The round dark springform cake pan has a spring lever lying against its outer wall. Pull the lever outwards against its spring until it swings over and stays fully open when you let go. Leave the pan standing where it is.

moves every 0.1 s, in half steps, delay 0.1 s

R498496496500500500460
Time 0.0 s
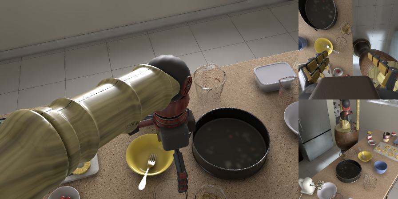C547 R496667354500600501520501402132e443562269

R499500508500498500460
R504504528500492500460
R509514557500486500500
R514524581500478500460
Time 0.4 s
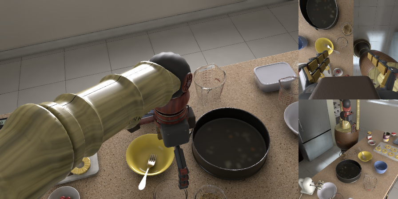C547 R496668357500600500524500403127e445562272

R516534597500474500460
R517540603502472500460
R515544603502472500460
R515550599504472499460
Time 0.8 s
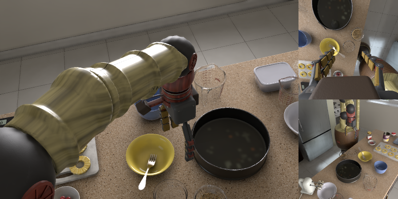C547 R500675378500600499540499409093e453567289

R514556595504472499460
R516564591504472499460
R515572587502470500462
R512582581502470500500
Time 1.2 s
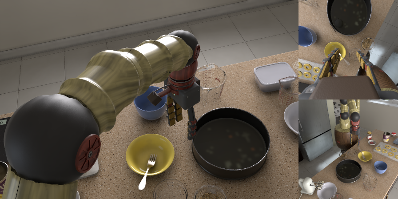C547 R503688397500600499558500418056e460576307

R511588571502472500500
R510594561504472499500
R508590547504474499500
R505584536504476499500
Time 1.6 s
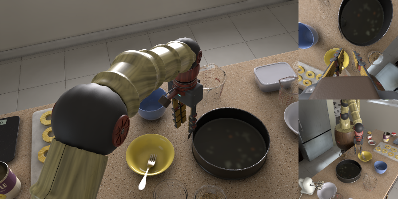C547 R506706412499600499573500431032e466589324

R503566522502482500500
R502550512502486498500
R501526506502492498500
R498510500
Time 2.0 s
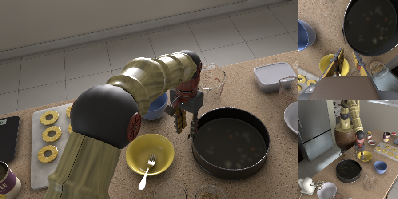C547 R507720417500600499580500440032e469598332

hold
R498496496502500500500
hold
hold
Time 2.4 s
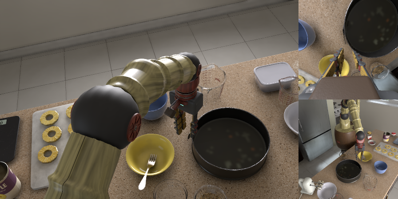C547 R507720417500600500581500441032e469599332

hold
hold
R498494496
R497492494
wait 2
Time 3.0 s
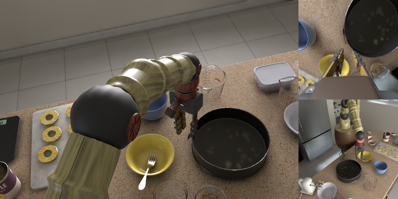C547 R507720417500600500581500441032e469598332

hold
R485516510502498500482
R472534520502496500500
R476546517
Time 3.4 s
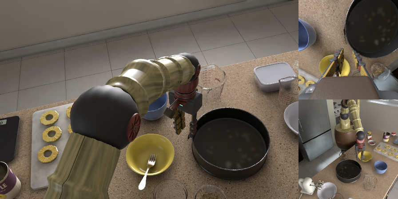C547 R505722418500600501581500442032e469599333

R493542507
R506536499502500500500
R512528498
hold
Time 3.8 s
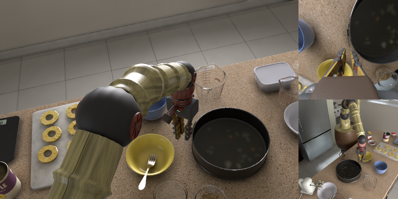C547 R504731420500600501582500442014e469604337

R502502498
hold
hold
R498496498
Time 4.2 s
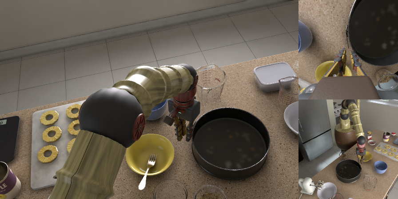C547 R505732420500600501582500442014e470605337

R500500500
R502508504
R503514506502502498500
R501516506
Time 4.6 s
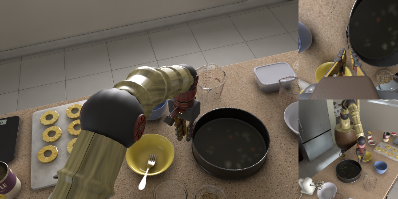C547 R506734421500600501582500442014e470606338

R499514506
R499514504
R501514504
R500514502
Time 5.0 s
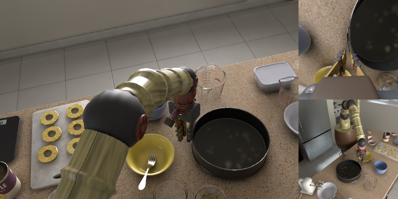C547 R506738423501600502581500442014e471609340

R500508502500500500486
hold
hold
hold
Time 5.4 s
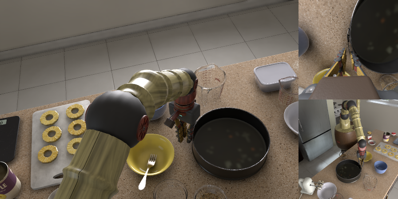C547 R506740423501600501581500441014e471611341

hold
R496496499
hold
hold
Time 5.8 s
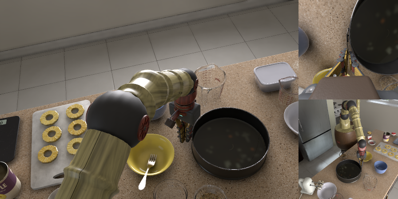C547 R506740424501600501581500442002e471611341

hold
hold
R499496496502502502500
R498498496502506504500
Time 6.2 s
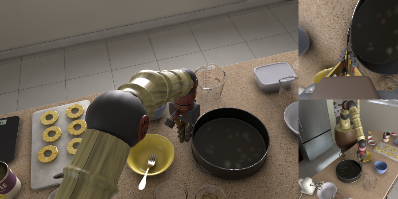C547 R506740424501600501582500442001e471611341

R489500507501528506500
R475500521501564504500
R467500539498594502500
R466498549498608500500
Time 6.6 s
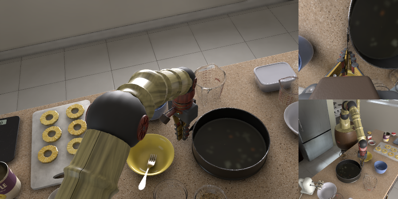C547 R503740427499600502562502422001e471612342

R477498553500606500500
R487496552502600500500
R498496549502594498500
R506496548502588498500
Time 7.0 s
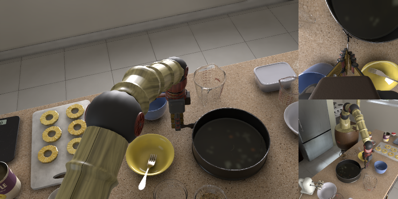C547 R499740437500600500495500400001e468619348

R512494543502584498500
R517494538504578499500
R520494532504574499500
R524494527502568500500
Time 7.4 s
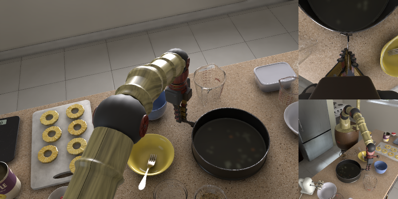C547 R502740446501600500441501419001e469627353

R523494521502562500500
R522494517502556500500
R520494512502548500500
R517494508502540500500
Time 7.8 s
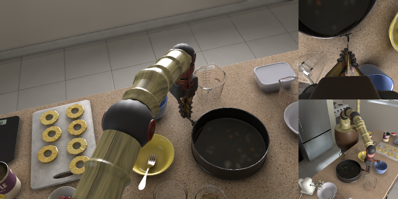C547 R507740451501600500413500450001e472634356

R515494504502530500500
R508494501502520500500
R504494498502512500500
R499494496
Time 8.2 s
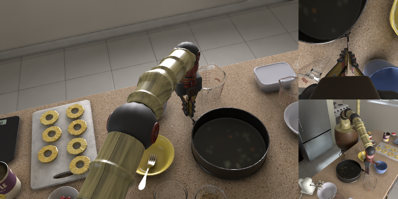C547 R510740453500600501406501467001e474638357

hold
hold
hold
R498494496500502500516
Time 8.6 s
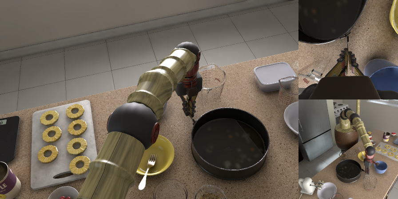C547 R510740453500600501405501468001e474638357

hold
hold
hold
hold
